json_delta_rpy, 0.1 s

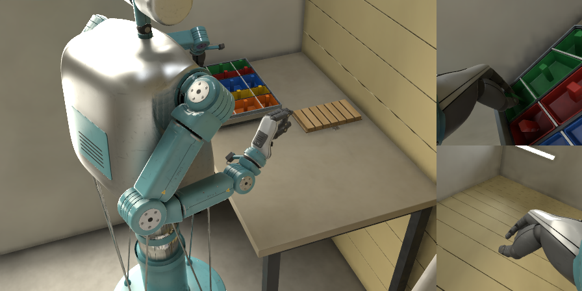R 307 -268 291, 99 1 -11, 11 0 99, 11, tips 15 28 125, 15 65 126, 6 43 74. L 555 425 63, 1 1 -100, -44 -90 -1, 2, tips 16 -34 124, 16 -57 126, 7 -45 63. Base. Camera -572 -997 1107, 51 59 -62, 74 -67 -3

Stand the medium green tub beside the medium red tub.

{"left": {"position": {"x": 0.1, "y": -0.2, "z": 1.0}, "grip": 0.00, "thumb": {"thumb_x": 0.0, "thumb_y": 5.0, "thumb_z": 2.0}, "index": {"index_x": -1.0, "index_y": -6.0, "index_z": 2.0}}}
